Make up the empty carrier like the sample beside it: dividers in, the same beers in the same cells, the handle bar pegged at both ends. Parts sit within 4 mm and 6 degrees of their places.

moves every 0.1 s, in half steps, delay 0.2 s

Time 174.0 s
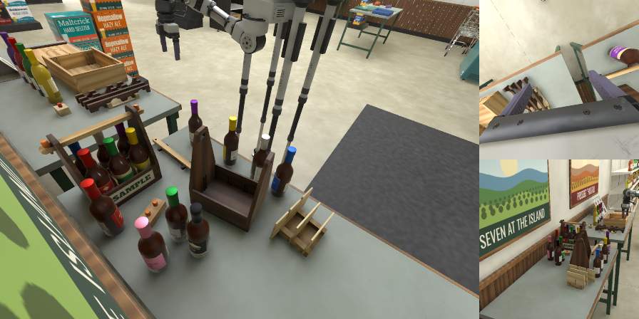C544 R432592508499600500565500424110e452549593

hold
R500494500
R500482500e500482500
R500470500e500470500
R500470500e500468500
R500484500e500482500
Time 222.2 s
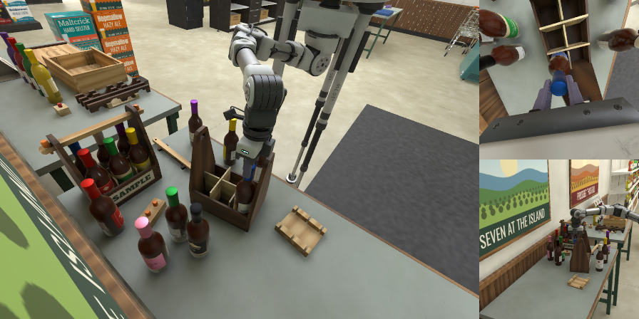C544 R516612350499600500546501589028e510554440

R500514500
R501502501
hold
hold
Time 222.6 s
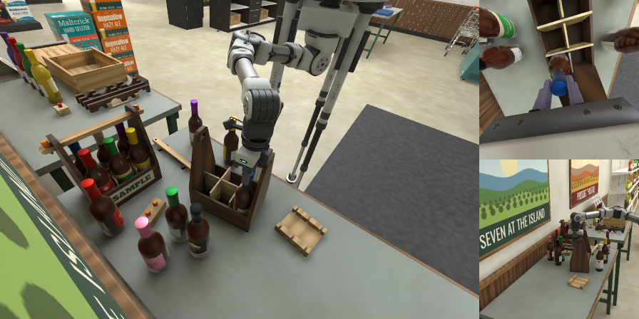C544 R516616350499600500546501589028e509557439

R500506500500500500524
hold
hold
hold
R500500500
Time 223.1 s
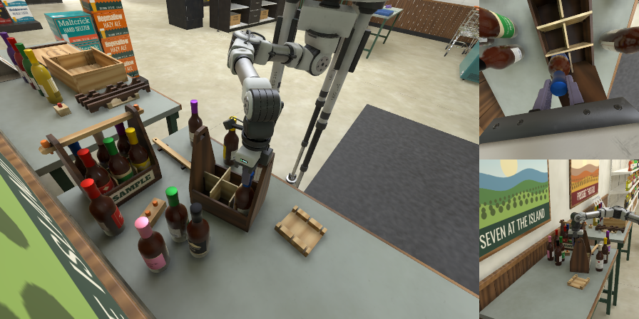C544 R516616350499600500546501589042e509558440

hold
R500486500
R500466500
R500442497500484500500
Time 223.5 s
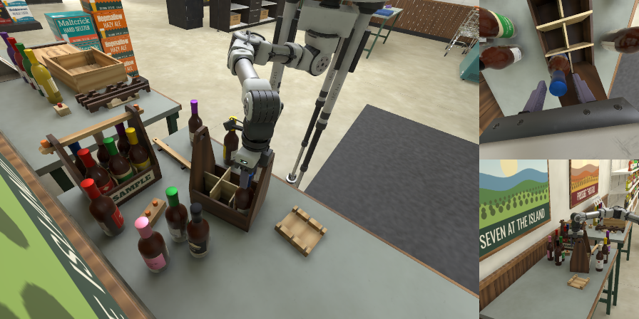C544 R516616350499600500546501589052e509557440

R498428496500458500500
R496432486500434500500
R493446475500422500500
R492468464501416499500
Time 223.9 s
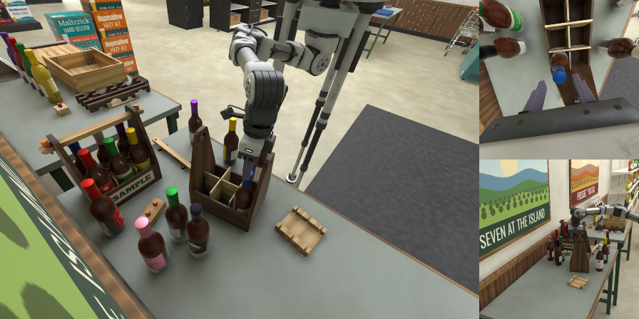C544 R515603349499600499522501598052e511552439

R488490457501416499500
R488512460500424500500
R490530469500438500500
R495530482500458500500
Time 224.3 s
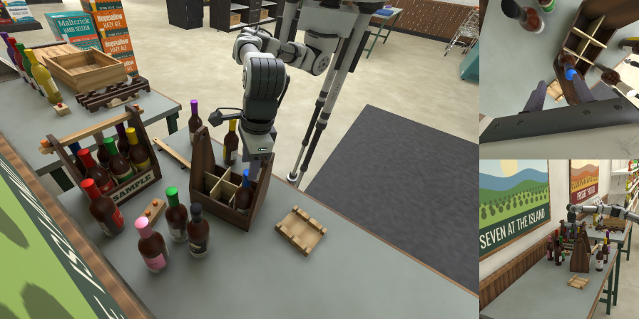C544 R513600341500600500466500594052e517553430

hold
R499504499499496501500
hold
hold
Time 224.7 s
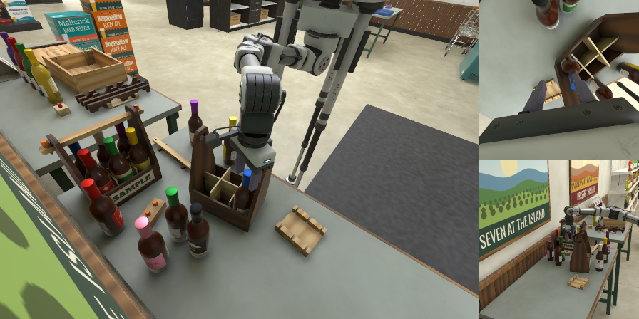C544 R513604339500600500449500586052e518556428

B503500497
B513498488
B527495474
B541492460
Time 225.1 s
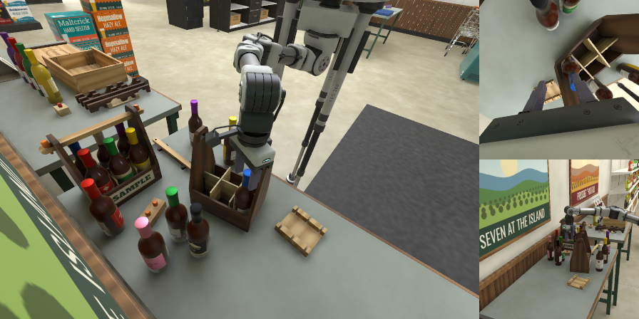C544 R510603339499600499450500587052e516556427

B552490449
B560489442
B564488438
B564487438
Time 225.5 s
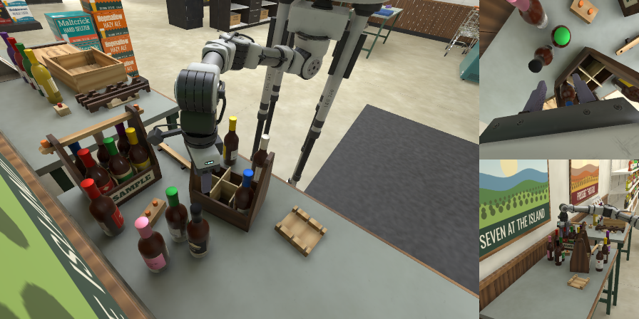C544 R474603335499600499462500593052e492556422

B560488441
B552490449
B541492459
B528495472
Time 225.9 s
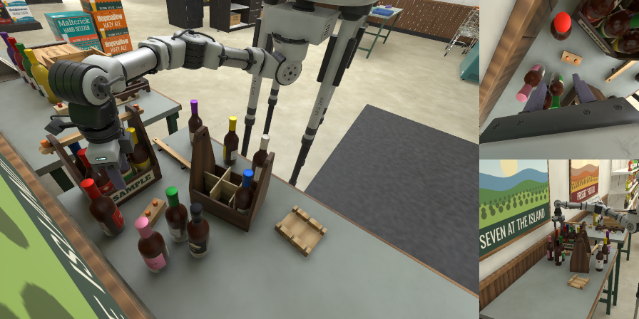C544 R429604337499600500478500598052e462556420

B513497486
hold
hold
hold
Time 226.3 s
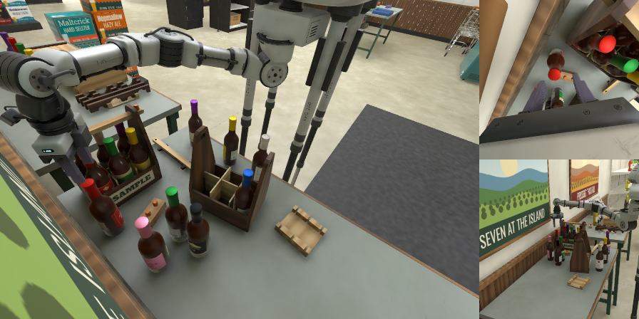C544 R415604339500600500484500599052e452556421

hold
hold
hold
R498516493
